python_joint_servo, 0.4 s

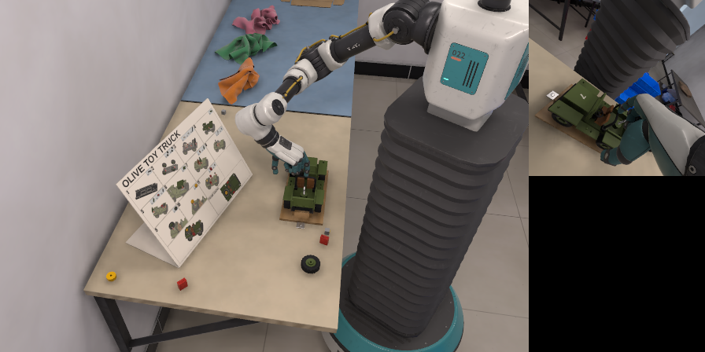R joints -7 50 110 89 -104 -98, 261 -338 909, -1 3 -100, -50 87 3, 51, tips 15 2 124, 14 93 124, 7 43 74, -10 40 66, -22 39 59. Torso joints 448. Base. Camera 1082 252 1877, -55 -46 -70, -64 77 -1
arm.servo_j([-0.117, 0.877, 1.913, 1.549, -1.812, -1.712])
arm.gripper.move(0.051)
arm.move_thumb(0.015, 0.002, 0.124)
arm.move_index(0.014, 0.093, 0.124)
arm.move_middle(0.007, 0.043, 0.074)
arm.move_ring(-0.010, 0.040, 0.066)
arm.move_little(-0.022, 0.039, 0.059)
torso.move(0.448)
base.move(0.000, 0.000, 0.000)

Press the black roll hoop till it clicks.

arm.servo_j([-0.125, 0.841, 1.904, 1.475, -1.812, -1.727])
arm.gripper.move(0.038)
arm.move_thumb(0.014, 0.001, 0.124)
arm.move_index(0.016, 0.089, 0.126)
